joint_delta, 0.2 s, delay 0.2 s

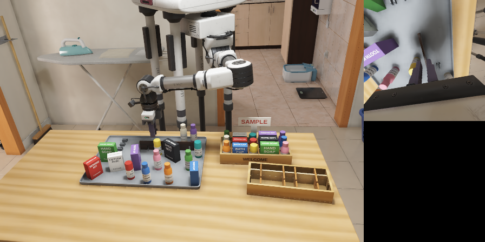R joints 20 96 94 118 87 83 -7, 328 -424 90, 0 -1 -100, -76 65 -1, 13. Torso joints 675. Base. Camera 1364 -864 759, -76 43 -49, 53 85 -7

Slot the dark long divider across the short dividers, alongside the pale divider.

R507469554497554466492500 B500500500
